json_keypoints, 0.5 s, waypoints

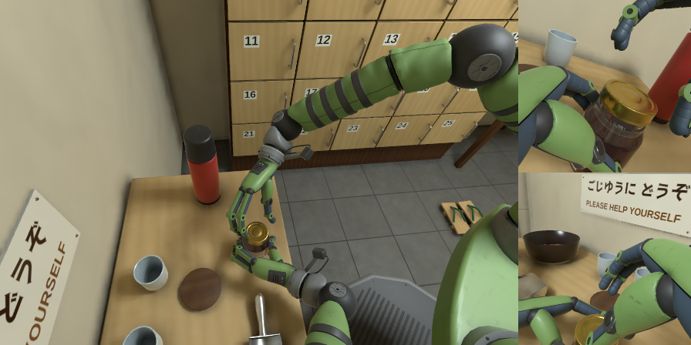R 600 208 130, -38 43 -82, 26 90 36, 81, tips 15 -7 144, 23 89 144, 7 89 144. L 599 207 31, 69 -49 -53, -64 -76 -14, 72, tips 14 5 146, 23 -81 144, 6 -83 144. Camera 434 467 720, 35 -51 -78, -79 -61 5
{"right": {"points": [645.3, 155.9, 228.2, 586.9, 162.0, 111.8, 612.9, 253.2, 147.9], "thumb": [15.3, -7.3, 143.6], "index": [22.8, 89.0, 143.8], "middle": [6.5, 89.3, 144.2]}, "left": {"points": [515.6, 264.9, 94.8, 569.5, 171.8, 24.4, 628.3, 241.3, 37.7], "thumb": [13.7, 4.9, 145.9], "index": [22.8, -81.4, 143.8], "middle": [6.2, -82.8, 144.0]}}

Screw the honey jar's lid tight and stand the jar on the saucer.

{"right": {"points": [622.3, 195.2, 241.1, 615.8, 161.4, 115.4, 587.8, 257.6, 132.0], "thumb": [15.2, -7.3, 143.5], "index": [22.8, 89.2, 143.8], "middle": [6.5, 89.1, 144.2]}, "left": {"points": [516.3, 265.4, 93.6, 574.7, 177.8, 24.3, 623.9, 236.0, 35.0], "thumb": [15.6, -27.9, 149.3], "index": [21.0, -55.7, 137.4], "middle": [5.4, -68.8, 139.9]}}
